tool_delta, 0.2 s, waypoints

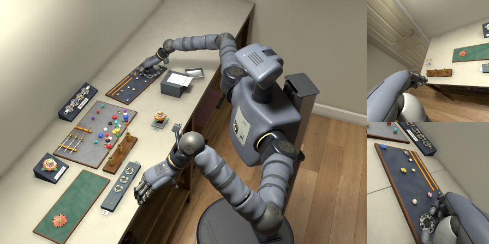R -172 1412 1829, -4 100 0, -100 -4 -4, 20, tips 17 22 107, 17 70 108, 6 44 68, -10 40 60, -21 39 54. L -73 1046 782, 0 100 0, 96 0 28, 96, tips 15 12 123, 21 -106 124, 4 -106 125, -13 -107 122, -28 -104 102. Base. Camera 1420, 1 69 72, 100 -1 0

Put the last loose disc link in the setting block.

R510501480500500500485t500503499i501495498m500500496r500501497l500501498 L500500501 B500500500
